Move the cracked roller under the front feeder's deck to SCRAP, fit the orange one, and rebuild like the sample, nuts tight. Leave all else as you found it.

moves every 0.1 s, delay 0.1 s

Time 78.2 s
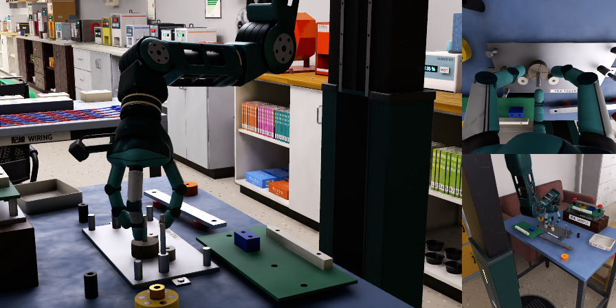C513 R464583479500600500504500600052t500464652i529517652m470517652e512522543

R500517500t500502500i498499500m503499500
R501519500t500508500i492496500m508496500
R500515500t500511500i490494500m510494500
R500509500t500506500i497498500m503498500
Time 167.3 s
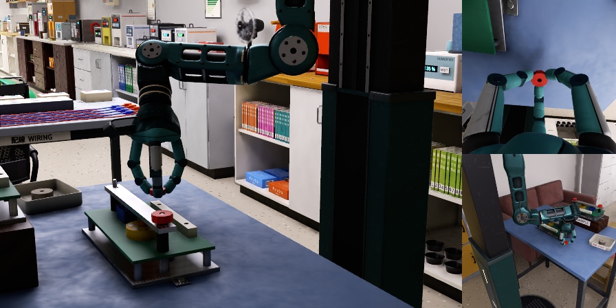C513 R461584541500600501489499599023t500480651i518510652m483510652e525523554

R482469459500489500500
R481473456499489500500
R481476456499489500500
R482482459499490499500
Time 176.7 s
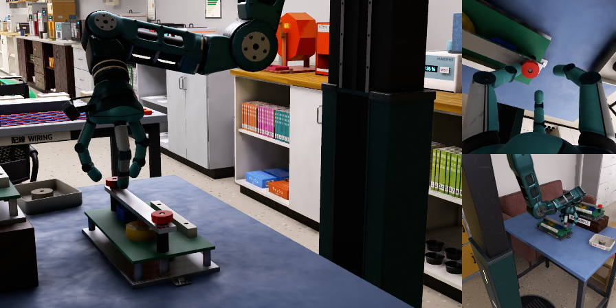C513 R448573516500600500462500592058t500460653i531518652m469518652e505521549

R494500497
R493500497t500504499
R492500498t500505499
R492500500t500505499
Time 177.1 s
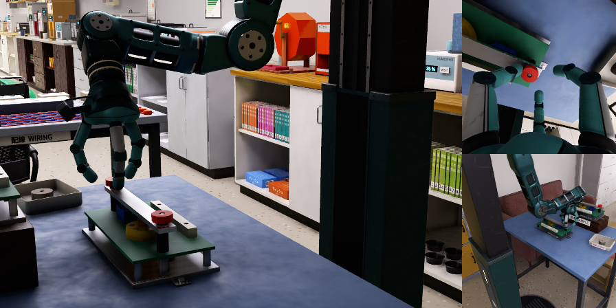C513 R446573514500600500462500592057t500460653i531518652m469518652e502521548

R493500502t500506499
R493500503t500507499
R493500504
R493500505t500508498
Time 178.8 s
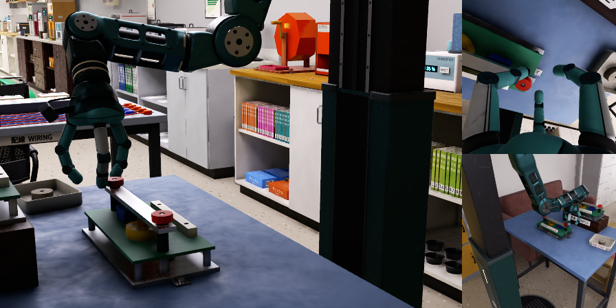C513 R442573511501600501462500593051t500471651i531518652m469518652e498519546

R526500496t500494501
Rt500494501
hold
Rt500501501i498499501m502499501
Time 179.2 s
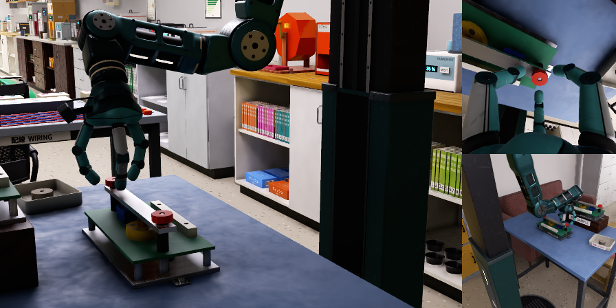C513 R449573510501600501462500593055t500464652i531518652m469518652e504521547

R498501501t500508500i494496500m506496500
Rt500511500i490494500m510494500
Rt500512500i489494500m510494500
Rt500511500i490494500m510494500
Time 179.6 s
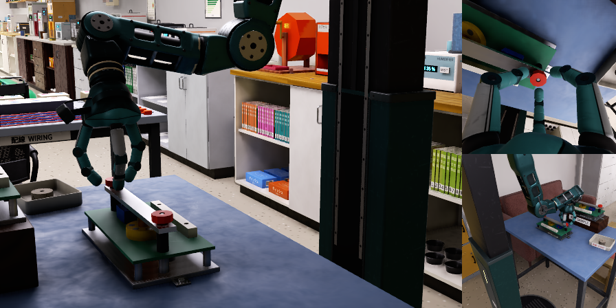C513 R448573510501600501462500593035t500475652i523513652m477513652e503521547

Rt500501499i498499499m502499499
Rt500505497i493496496m507496496
R500501500t500511494i486492491m513493492
Rt500513495i484491492m514492493
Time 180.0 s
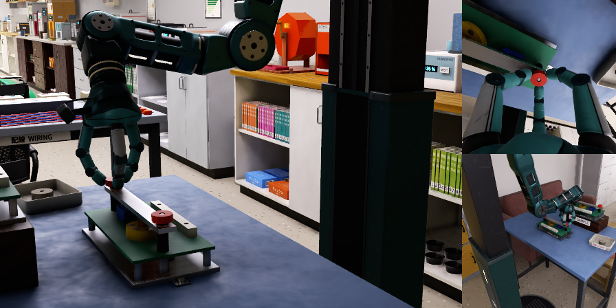C513 R448573510501600501462500593026t500478652i519511651m483510650e503521547

Rt500509496i489494495m509495496
hold
hold
R500499500500511500500t500514494i483490491m515491492
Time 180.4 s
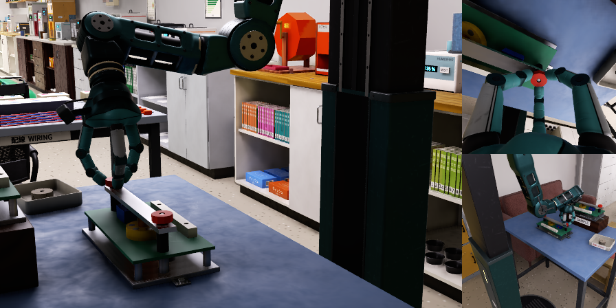C513 R448573510501600501462500593024t500479651i518511651m484509650e503521547

R500499500500523500500t500515493i482489490m517490490
R501499500500530501500
R501499500500530501500
R500499500500530501500i482489490
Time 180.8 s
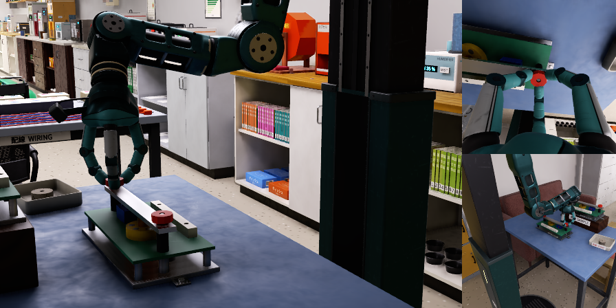C513 R448573510501600501492499600023t500479651i518510651m484509650e508522548

R500499500500531500500t500518491i479488487m519489488
R500500500500531500500t500520490i477486485m522487486
R500500500500530501500t500522488i474485483m524485483
R500499500501530501500
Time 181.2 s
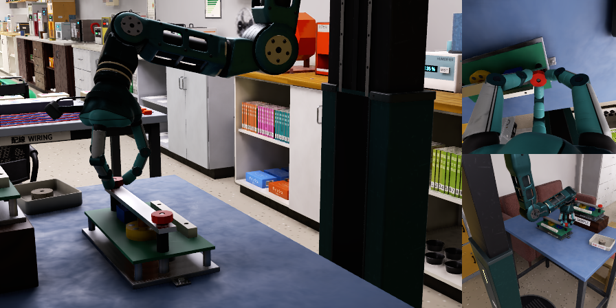C513 R448573510501600500534499594022t500479651i517510651m485509650e514523550

R499499500501530501500
R499499500500531500500m524485483
R499499500500529500500
R499499500500519501500
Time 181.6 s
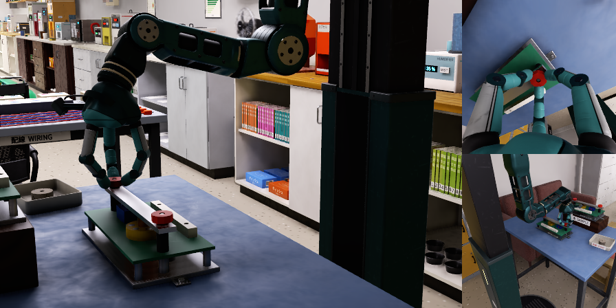C513 R448573510501600500570499572022t500479651i517510650m485509650e519523551

R499499500500508501500
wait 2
Rt500517492i481488489m519488488
Rt500506498i493496497m507496497
Rt500499500i501500500m499500500
Rt500499500
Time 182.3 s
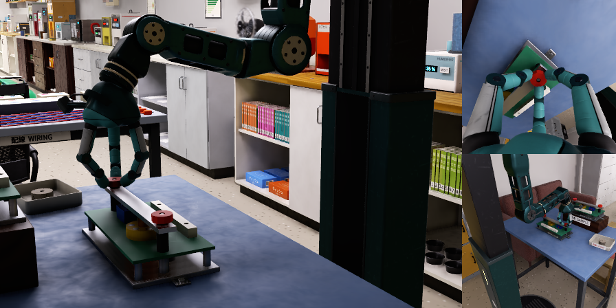C513 R448573510500600500577500564023t500478651i518510651m484509650e520523552

Rt500499500i501501500m499501500
R499500500t500498499i502501499m499501499
hold
Ri501501500
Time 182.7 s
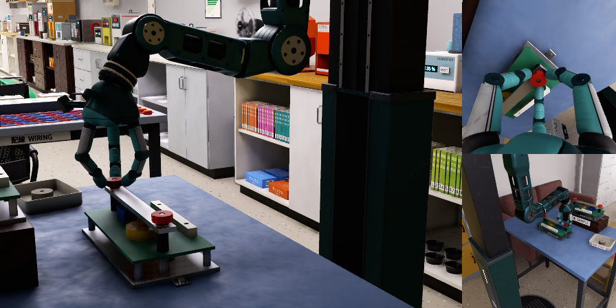C513 R448573510500600500578500563028t500476651i519511651m481511650e520523552

hold
Rt500501500
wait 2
R500489500t500493501i506504501m493504501
R500477500t500487502i512507501m485509502
R502467501t500487501m486508502
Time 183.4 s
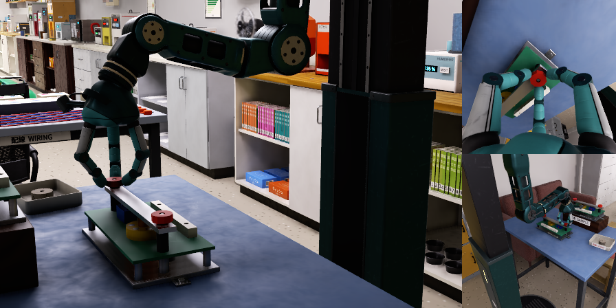C513 R448570510500600500577500563036t500473651i523513651m478513650e519523551

R506465503t500492501m492505502
R514466507i504502500
R521470511
R523479512
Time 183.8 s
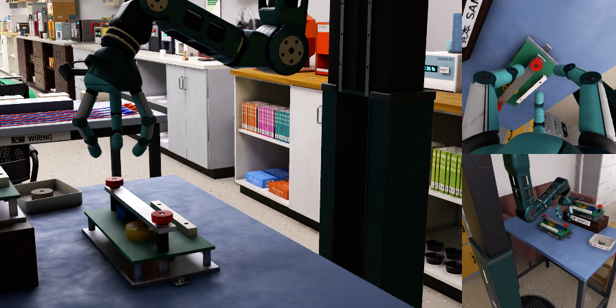C513 R450558511500600500578500563058t500462652i532518652m467519653e519523551

R519487510
R510495505
R503499502
hold
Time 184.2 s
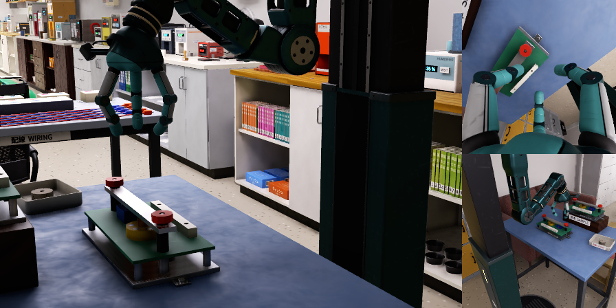C513 R458552515500600500577500563059t500462653i533519652m467519653e524523554

hold
hold
hold
hold
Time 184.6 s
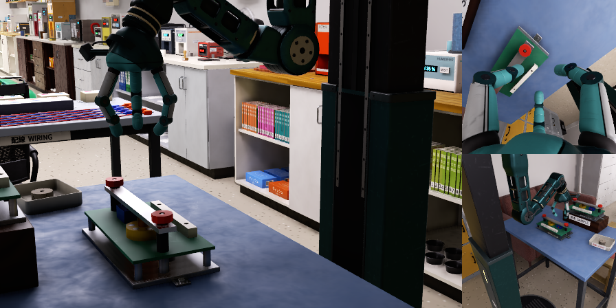C513 R458552515500600500577500563059t500462653i533519652m467519653e524523554

hold
hold
hold
hold
hold
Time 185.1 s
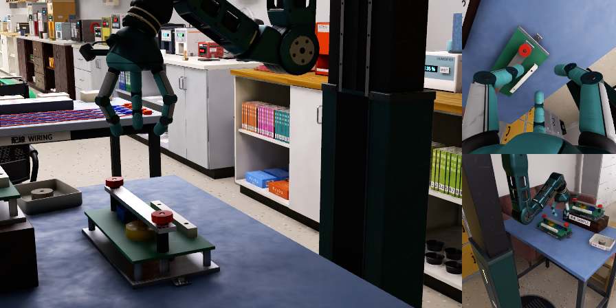C513 R458552515500600500577500563059t500462653i533519652m467519653e524523554

hold
hold
hold
hold
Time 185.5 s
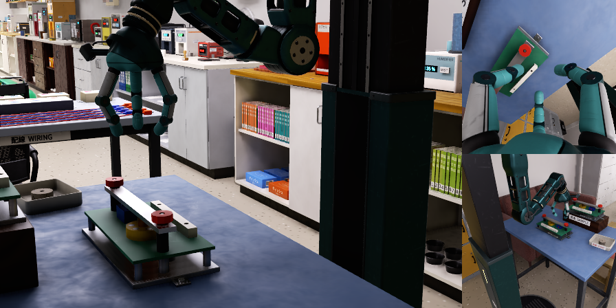C513 R458552515500600500577500563059t500462653i533519652m467519653e524523554

hold
hold
hold
hold
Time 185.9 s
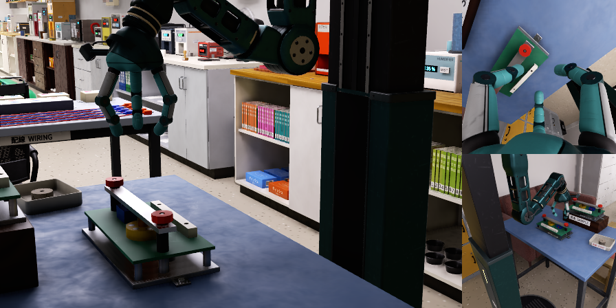C513 R458552515500600500577500563059t500462653i533519652m467519653e524523554

done
